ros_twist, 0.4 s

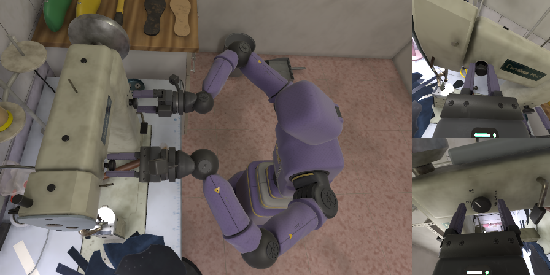R 564 -113 1000, 100 1 0, 0 3 -100, 60. L 581 115 1111, 100 0 0, 0 -97 26, 21. Camera 450 293 1586, -10 -45 -89, -99 5 9

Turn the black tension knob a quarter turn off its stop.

right_twist: {linear: {x: -0.109, y: 0.000, z: 0.001}, angular: {x: 0.00, y: 0.00, z: 0.00}}
right_gripper: {position: 0.060}
left_twist: {linear: {x: -0.001, y: 0.000, z: 0.000}, angular: {x: 0.37, y: -0.01, z: 0.00}}
left_gripper: {position: 0.000}
